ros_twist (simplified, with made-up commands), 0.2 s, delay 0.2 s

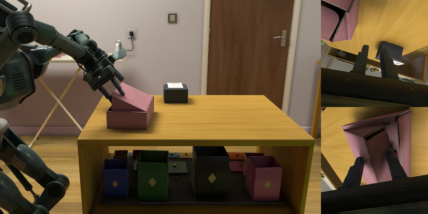R 530 -52 118, 60 -1 -80, -80 2 -60, 46. L 502 206 140, 70 -2 -71, -9 99 -12, 24. Base. Camera 791 -1368 483, -6 95 -29, 100 6 0

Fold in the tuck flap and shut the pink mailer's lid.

right_twist: {linear: {x: -0.013, y: 0.003, z: 0.008}, angular: {x: -0.01, y: 0.56, z: 0.00}}
right_gripper: {position: 0.052}
left_twist: {linear: {x: 0.000, y: 0.000, z: 0.000}, angular: {x: 0.00, y: 0.00, z: 0.00}}
left_gripper: {position: 0.024}
cmd_vel: {linear: {x: 0.000, y: 0.000}, angular: {z: 0.00}}
